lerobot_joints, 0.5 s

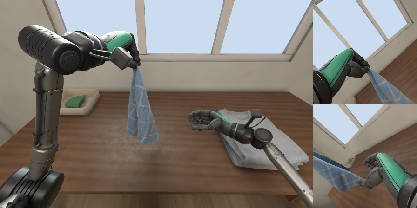R joints 8 38 -6 103 106 -44 17, 502 -153 1002, 0 98 -18, 100 0 0, 52, tips 15 13 124, 21 81 125, 4 81 125, -12 81 121, -28 82 110. L joints 47 15 -18 130 22 -84 18, 511 63 1238, 60 -24 -76, -70 30 -65, 0, tips 15 -40 124, 23 -49 125, 5 -48 126, -13 -47 121, -28 -48 109. Torso joints 297. Base. Head 0 32. Camera 122 0 1368, 81 0 -59, 0 -100 0
{"right_j1.pos": 7.6, "right_j2.pos": 37.8, "right_j3.pos": -5.6, "right_j4.pos": 102.5, "right_j5.pos": 106.0, "right_j6.pos": -44.1, "right_j7.pos": 17.2, "right_grip.pos": 55, "right_thumb_x.pos": 15.1, "right_thumb_y.pos": 13.2, "right_thumb_z.pos": 124.4, "right_index_x.pos": 21.0, "right_index_y.pos": 80.6, "right_index_z.pos": 125.5, "right_middle_x.pos": 3.7, "right_middle_y.pos": 80.7, "right_middle_z.pos": 125.0, "right_ring_x.pos": -12.1, "right_ring_y.pos": 80.6, "right_ring_z.pos": 121.3, "right_little_x.pos": -27.7, "right_little_y.pos": 82.4, "right_little_z.pos": 109.6, "left_j1.pos": 46.8, "left_j2.pos": 14.9, "left_j3.pos": -18.5, "left_j4.pos": 129.7, "left_j5.pos": 21.7, "left_j6.pos": -84.4, "left_j7.pos": 17.6, "left_grip.pos": 0, "left_thumb_x.pos": 14.6, "left_thumb_y.pos": -40.1, "left_thumb_z.pos": 124.3, "left_index_x.pos": 22.5, "left_index_y.pos": -49.0, "left_index_z.pos": 125.3, "left_middle_x.pos": 4.5, "left_middle_y.pos": -48.1, "left_middle_z.pos": 125.7, "left_ring_x.pos": -12.5, "left_ring_y.pos": -46.6, "left_ring_z.pos": 121.2, "left_little_x.pos": -27.6, "left_little_y.pos": -48.5, "left_little_z.pos": 109.0, "t1.pos": 297.5, "forward.pos": 0.0, "left.pos": 0.0, "turn_left.pos": 0.0, "pan.pos": -0.1, "tilt.pos": 32.0}

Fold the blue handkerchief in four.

{"right_j1.pos": 7.6, "right_j2.pos": 37.8, "right_j3.pos": -5.6, "right_j4.pos": 102.5, "right_j5.pos": 106.0, "right_j6.pos": -44.1, "right_j7.pos": 17.2, "right_grip.pos": 54, "right_thumb_x.pos": 14.9, "right_thumb_y.pos": 12.7, "right_thumb_z.pos": 124.0, "right_index_x.pos": 20.8, "right_index_y.pos": 80.0, "right_index_z.pos": 125.5, "right_middle_x.pos": 3.8, "right_middle_y.pos": 80.7, "right_middle_z.pos": 124.9, "right_ring_x.pos": -12.1, "right_ring_y.pos": 80.7, "right_ring_z.pos": 121.2, "right_little_x.pos": -28.2, "right_little_y.pos": 82.5, "right_little_z.pos": 109.5, "left_j1.pos": 45.9, "left_j2.pos": 16.4, "left_j3.pos": -11.8, "left_j4.pos": 126.0, "left_j5.pos": 39.2, "left_j6.pos": -79.0, "left_j7.pos": 7.3, "left_grip.pos": 0, "left_thumb_x.pos": 16.6, "left_thumb_y.pos": -55.6, "left_thumb_z.pos": 118.5, "left_index_x.pos": 20.3, "left_index_y.pos": -39.1, "left_index_z.pos": 121.2, "left_middle_x.pos": 4.8, "left_middle_y.pos": -42.6, "left_middle_z.pos": 122.9, "left_ring_x.pos": -12.5, "left_ring_y.pos": -46.5, "left_ring_z.pos": 121.1, "left_little_x.pos": -27.5, "left_little_y.pos": -48.4, "left_little_z.pos": 109.0, "t1.pos": 297.5, "forward.pos": 0.0, "left.pos": -0.1, "turn_left.pos": 0.0, "pan.pos": -0.1, "tilt.pos": 32.0}
